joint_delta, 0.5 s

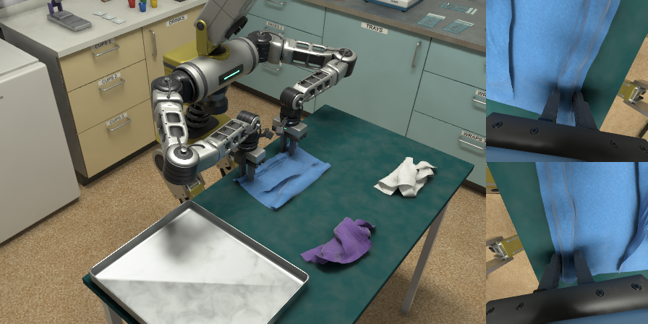R joints 82 40 -96 137 77 -86 8, 270 -111 13, 0 0 -100, 100 -1 0, 23. L joints 82 34 -96 130 79 -86 6, 291 86 13, 0 0 -100, -100 1 0, 24. Torso joints 366. Base. Camera 1016 -1039 1003, -50 61 -62, 77 64 1

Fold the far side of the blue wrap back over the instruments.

R498501498499497501499496 L498499497497498500498496 B500500500
